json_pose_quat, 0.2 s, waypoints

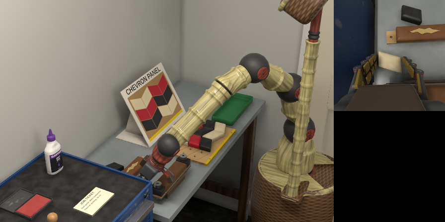R 463 563 31, 49 5 -87, 6 -100 -2, 84. Camera -486 1854 1268, 47 -74 -49, -85 -53 0
{"arm": {"position": [0.463, 0.563, 0.031], "rotation": [0.018, -0.967, -0.028, -0.252], "gripper": 0.084}}

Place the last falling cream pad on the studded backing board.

{"arm": {"position": [0.463, 0.563, 0.030], "rotation": [0.018, -0.967, -0.028, -0.253], "gripper": 0.063}}
